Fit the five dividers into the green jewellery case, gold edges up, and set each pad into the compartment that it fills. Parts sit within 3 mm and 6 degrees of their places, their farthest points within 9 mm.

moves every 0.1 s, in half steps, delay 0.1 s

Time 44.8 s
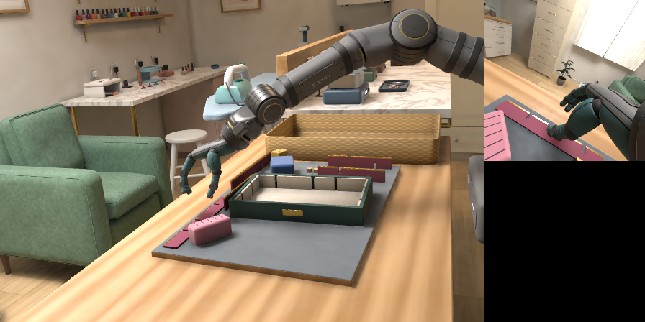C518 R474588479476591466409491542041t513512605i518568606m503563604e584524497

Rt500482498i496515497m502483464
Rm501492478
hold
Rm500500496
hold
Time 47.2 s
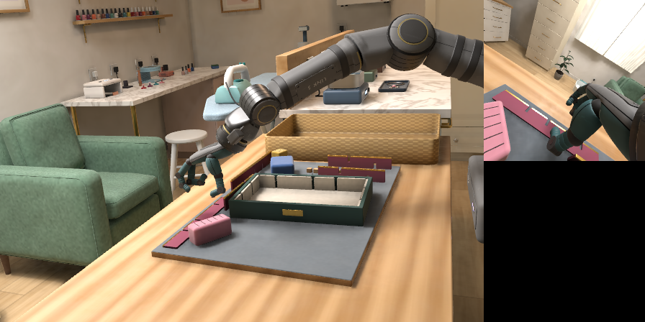C518 R474591479484596478409494541031t513508594i513566591m505537562e581526493

R501512498517500488500t500504497i500497500m500500499
R500512500517500488500t500501499i500501500m500500501
R501514498517500488500t500502499
R500512500517500488500m500500501
R500510500516500489500
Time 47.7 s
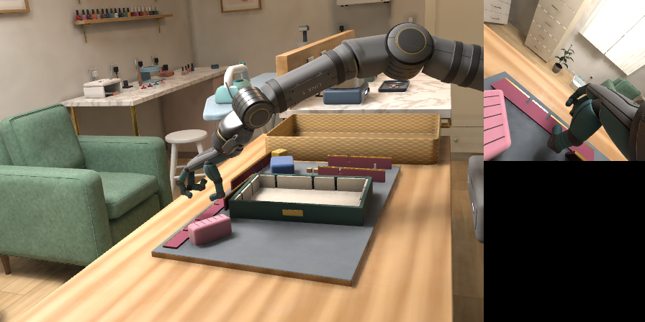C518 R474594479492599489409498541025t513513591i513565591m505536562e579530489

R500510500514500491500
R502508501512500491500
R502506501509500494500
hold
hold
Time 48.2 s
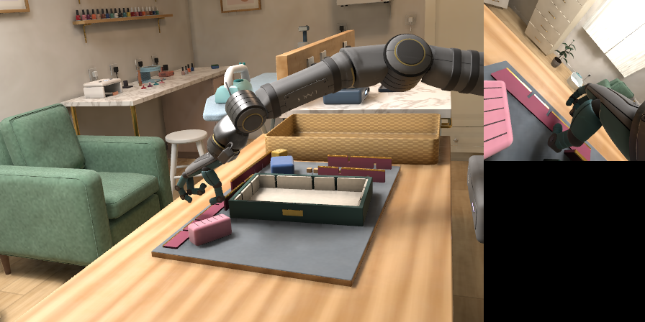C518 R475596479499600499409500541025t513513590i513566591m505536562e576535484

R500498500
hold
hold
hold
R502508501
R502518501
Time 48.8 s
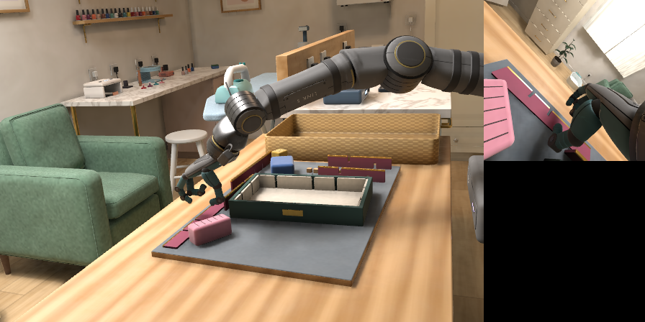C518 R475596479500600500409500541025t513513590i513566591m505536562e576535483

R502532501
R502538501
R500536500
R500530500
R499520502
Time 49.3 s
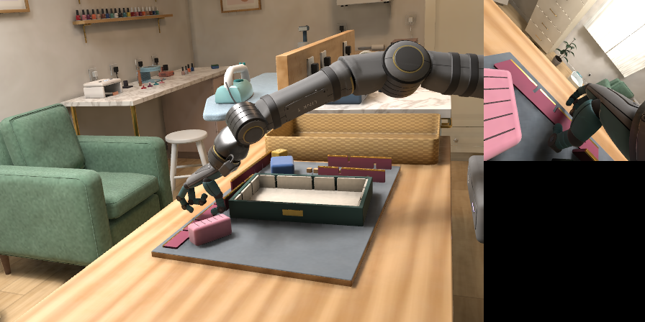C518 R475602479500600500409500541025t513513590i513566591m505536562e576538483

R500514503
hold
R502502501
Ri500500501
Rt501499501
hold
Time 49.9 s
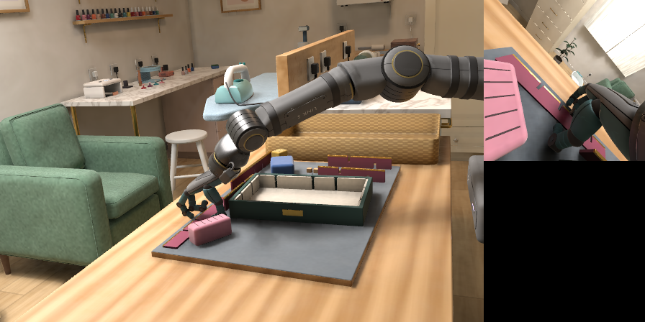C518 R475605479499600500409499541025t513513590i513566591m505536562e575539483

hold
Rt500504500i500495500
R502500501
hold
R502498501i501495500
hold
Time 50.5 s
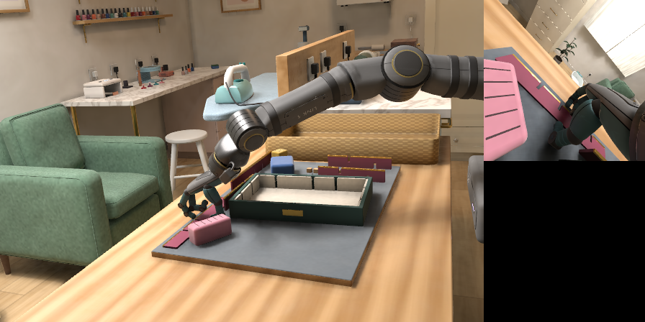C518 R475605479500600500409500541020t514517590i514562591m505536562e575539483

Rt500502500i500496500
Rt500502500i500496501
Rt500503500i500496501
Rt500500499i500499500
Rt500502499i500498498m500500498
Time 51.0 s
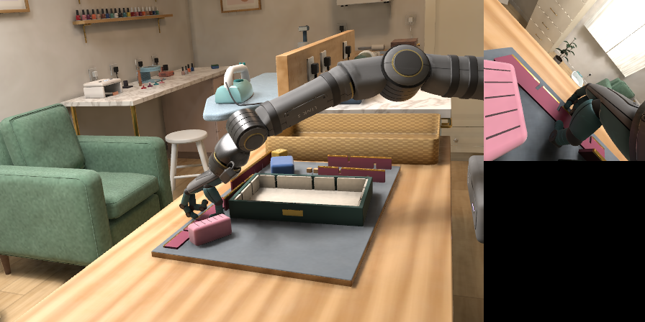C518 R475604479500600500409500541016t514518590i514557592m505536562e575539483

Rt500503499i500497498m500500497
R502498501t501504499i501496498
Rm500500497
Rm500500497
R499498502t500503499
Rm500500497
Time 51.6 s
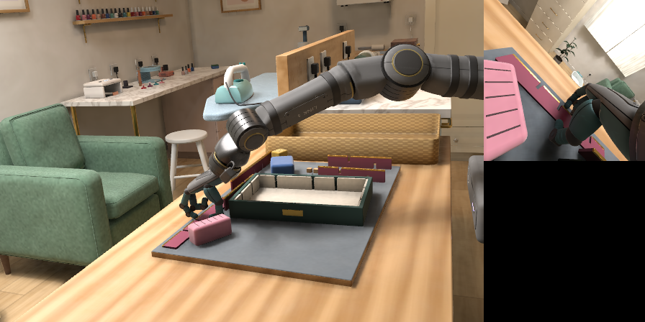C518 R475604479500600500409500541015t515519591i515557591m505537558e575539483

hold
hold
R502494501m500501498
R502490501
R502480501
R502472501
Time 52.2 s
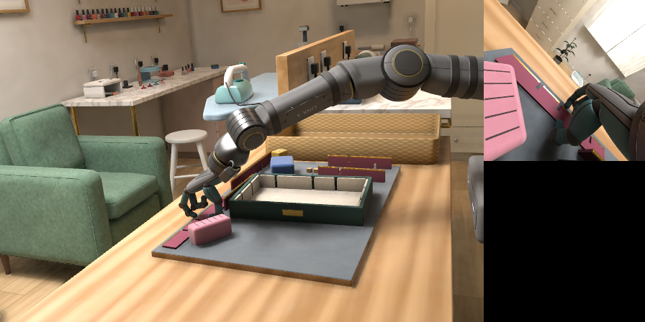C518 R475604479500600500409500541015t514519591i515557591m505537554e575539483

R502462501
R502452501498500499500
R500446503
R500444503
R500450503
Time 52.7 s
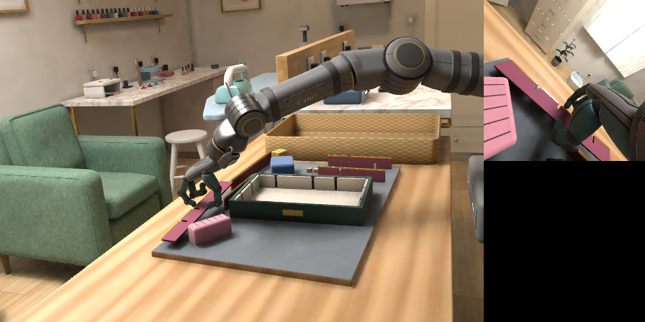C518 R475596479500600500409500541015t515519591i515557591m505538554e576535484

R502458501
R502474501
hold
hold
R500498500
